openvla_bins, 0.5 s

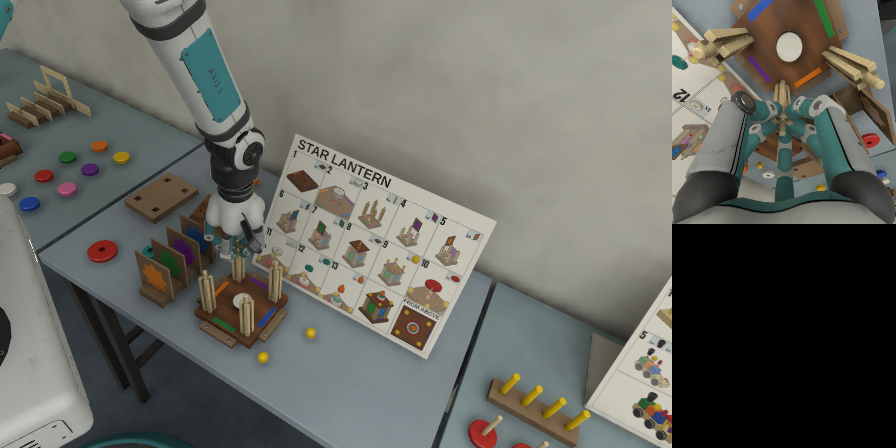R -193 47 833, -16 68 71, -87 -44 23, 11, tips 0 -16 143, 13 -3 142, 6 11 142, -6 11 141, -13 -3 142. Base. Camera 755, 13 -70 -70

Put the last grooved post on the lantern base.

128 128 128 128 128 128 24 128 102 148 160 121 161 138 155 152 118 155 150 95 122 161 128 128 128
